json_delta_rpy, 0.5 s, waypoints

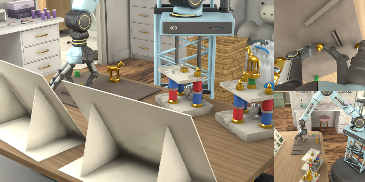R 567 -429 33, 0 0 -100, 35 -94 0, 21, tips 0 -23 176, 30 124 158, 0 21 178, -30 124 158. Camera 2351 1 659, -94 -10 -34, -10 99 -2

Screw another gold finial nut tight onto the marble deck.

{"arm": {"position": {"x": -0.1, "y": -0.3, "z": 27.2}, "rotation": {"roll": -0.4, "pitch": 0.0, "yaw": -0.6}, "grip": 0.03, "thumb": {"thumb_x": 0.0, "thumb_y": 15.4, "thumb_z": -5.2}, "index": {"index_x": 0.0, "index_y": -14.9, "index_z": 10.7}, "middle": {"middle_x": 0.0, "middle_y": -21.0, "middle_z": -9.0}, "ring": {"ring_x": 0.0, "ring_y": -14.9, "ring_z": 11.8}}}
